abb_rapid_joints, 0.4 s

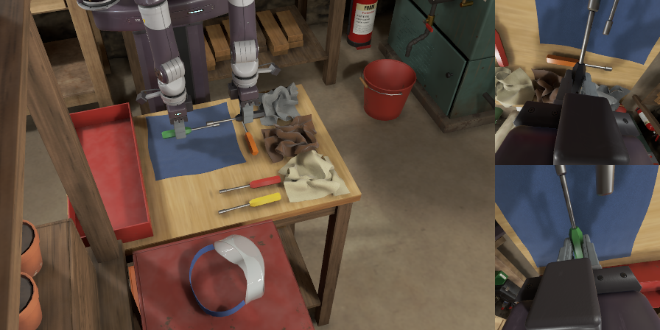R joints -25 43 41 87 -1 9 -64, 374 -42 847, -1 0 -100, 100 1 -1, 22. L joints -6 40 31 98 1 11 -84, 409 151 891, 0 0 -100, -100 0 0, 22. Torso joints 810. Base. Camera 1479 -89 1874, -66 15 -74, 25 97 -3
T_ROB_R: MoveAbsJ [-25.3,42.9,40.7,87.4,-0.8,9.4,-64.4], vmax, fine, tool0;
T_ROB_R: g_MoveTo 21.9;
T_ROB_L: MoveAbsJ [-6.1,39.9,31.0,98.2,0.6,10.6,-84.5], vmax, fine, tool0;
T_ROB_L: g_MoveTo 21.9;
Set_torso [809.7];
Set_base [0.0,0.0,0.0];

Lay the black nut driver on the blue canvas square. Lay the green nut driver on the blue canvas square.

T_ROB_R: MoveAbsJ [-25.2,46.7,41.0,84.6,-0.9,7.9,-64.2], vmax, fine, tool0;
T_ROB_R: g_MoveTo 17.0;
T_ROB_L: MoveAbsJ [-6.3,39.0,32.3,100.1,0.7,8.3,-84.4], vmax, fine, tool0;
T_ROB_L: g_MoveTo 17.5;
Set_base [0.1,0.0,0.0];
